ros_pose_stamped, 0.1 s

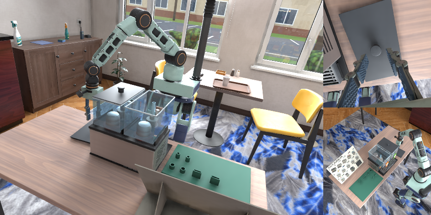R 493 -282 88, 0 0 -100, 10 -100 0, 47. Base. Camera 1327 389 691, -85 -29 -44, -37 92 11
pose: {position: {x: 0.4930, y: -0.2825, z: 0.0875}, orientation: {x: 0.999, y: 0.048, z: -0.001, w: 0.002}}
gripper: {position: 0.0470}
base: {forward: 0.0000, left: 0.0000, turn_left: 0.000}

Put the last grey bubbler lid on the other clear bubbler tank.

pose: {position: {x: 0.4938, y: -0.2817, z: 0.0835}, orientation: {x: 0.999, y: 0.048, z: 0.000, w: 0.002}}
base: {forward: 0.0001, left: -0.0001, turn_left: 0.000}
